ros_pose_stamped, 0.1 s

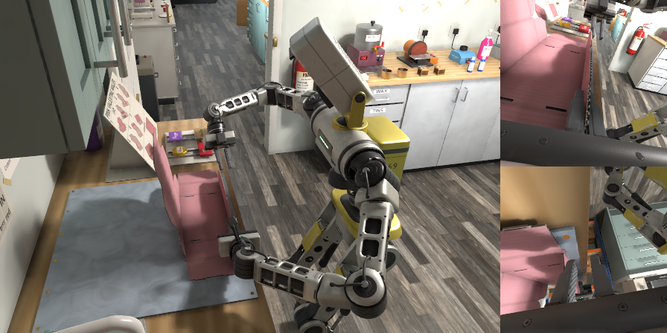R 385 -226 44, -11 72 -69, -99 -15 0, 21. L 408 101 37, 1 -96 -28, -100 -2 0, 2. Base. Camera 537 994 842, -16 -82 -55, -98 19 1
right_pose: {position: {x: 0.3846, y: -0.2262, z: 0.0440}, orientation: {x: -0.697, y: 0.598, z: 0.299, w: 0.258}}
right_gripper: {position: 0.0210}
left_pose: {position: {x: 0.4078, y: 0.1009, z: 0.0369}, orientation: {x: 0.570, y: -0.561, z: 0.427, w: 0.421}}
left_gripper: {position: 0.0023}
base: {forward: 0.0000, left: 0.0000, turn_left: 0.000}

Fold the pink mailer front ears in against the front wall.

right_pose: {position: {x: 0.3757, y: -0.2039, z: 0.0425}, orientation: {x: -0.691, y: 0.574, z: 0.338, w: 0.281}}
right_gripper: {position: 0.0242}
left_pose: {position: {x: 0.4077, y: 0.1008, z: 0.0371}, orientation: {x: 0.570, y: -0.560, z: 0.428, w: 0.422}}
left_gripper: {position: 0.0000}
base: {forward: -0.0001, left: 0.0000, turn_left: 0.000}
